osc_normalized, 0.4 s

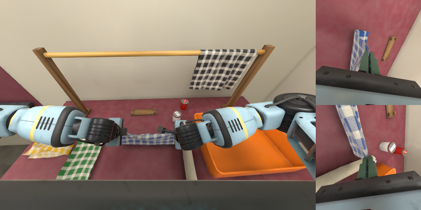R 395 -93 952, 54 2 -84, 84 1 54, 3. L 396 178 955, 48 -1 -88, 88 0 48, 3. Base. Head 0 45. Camera 117 0 1429, 71 0 -70, 0 -100 0

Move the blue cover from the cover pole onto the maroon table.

[-0.215, 0.001, -0.237, 0.001, 0.008, 0.001, 0.93, -0.216, -0.004, -0.237, 0.000, 0.000, 0.000, 0.92, 0.000, 0.000, 0.000, 0.000, 0.000]
